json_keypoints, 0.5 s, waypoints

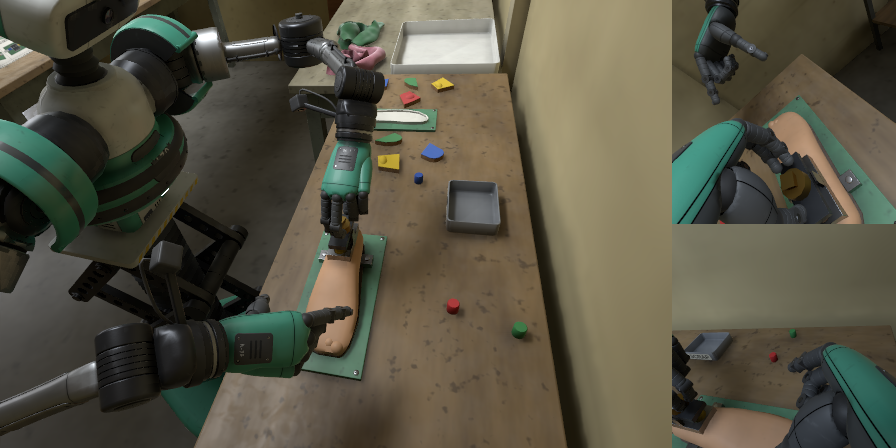R 470 -245 153, 2 77 -64, 100 -2 0, 72, tips 15 -12 123, 15 106 124, 6 43 75, -10 40 67, -21 39 59. L 476 -41 120, 0 -1 -100, 9 100 -1, 40, tips 15 -19 125, 23 -74 125, 6 -74 125, -9 -40 66, -21 -39 60. Base. Camera 626 -513 595, -23 68 -70, 97 22 -11
{"right": {"points": [468.4, -336.8, 230.4, 424.4, -243.9, 153.4, 516.0, -245.7, 153.4], "thumb": [15.1, -12.3, 123.0], "index": [15.4, 105.5, 123.8], "middle": [5.8, 43.2, 74.8], "ring": [-9.9, 39.7, 66.5], "little": [-20.9, 39.4, 59.4]}, "left": {"points": [476.4, -39.7, 240.1, 478.9, -11.5, 119.7, 473.5, -71.4, 120.6], "thumb": [14.7, -19.1, 124.7], "index": [23.4, -74.3, 124.9], "middle": [6.2, -74.4, 125.0], "ring": [-9.5, -39.6, 65.7], "little": [-21.5, -38.7, 59.7]}, "base": [0.0, 0.0, 0.000]}

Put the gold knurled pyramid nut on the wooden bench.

{"right": {"points": [468.4, -337.1, 230.9, 424.3, -244.2, 153.9, 516.0, -246.0, 153.9], "thumb": [14.9, -12.0, 123.1], "index": [15.5, 105.7, 124.1], "middle": [5.8, 43.2, 74.7], "ring": [-9.9, 39.7, 66.3], "little": [-20.7, 39.4, 59.4]}, "left": {"points": [477.6, -38.7, 236.0, 496.1, -32.5, 115.5, 455.7, -52.1, 116.6], "thumb": [14.8, -29.7, 124.7], "index": [23.5, -71.0, 125.7], "middle": [6.2, -68.6, 125.3], "little": [-21.3, -38.7, 59.9]}, "base": [0.1, 0.0, 0.000]}
